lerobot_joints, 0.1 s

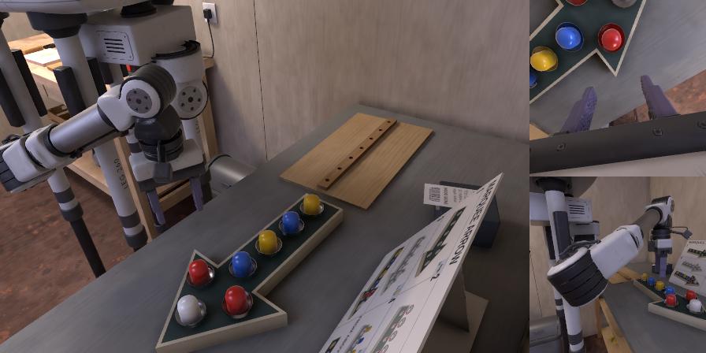R joints 117 82 -62 134 -76 115 -125, 423 -268 176, 1 0 -100, -60 -80 0, 60. Torso joints 611. Base. Camera 831 -654 597, -42 72 -56, 89 46 -7
{"j1.pos": 117.0, "j2.pos": 82.2, "j3.pos": -62.4, "j4.pos": 133.7, "j5.pos": -76.3, "j6.pos": 114.9, "j7.pos": -125.2, "grip.pos": 54, "t1.pos": 611.0, "forward.pos": 0.0, "left.pos": 0.0, "turn_left.pos": 0.0}

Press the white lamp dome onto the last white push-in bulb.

{"done": true}
